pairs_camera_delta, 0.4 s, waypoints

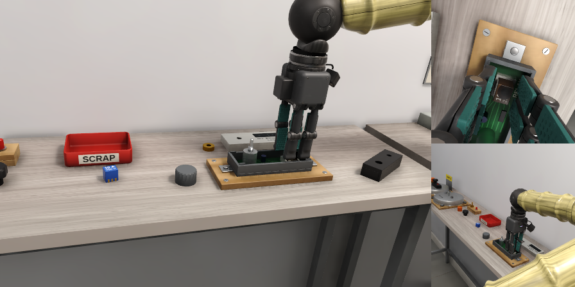R 145 3 711, -8 91 40, 28 41 -87, 28. Camera 1183, 7 -91 -40

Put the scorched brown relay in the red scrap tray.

position x=+0 y=+0 z=+0 grip=-28
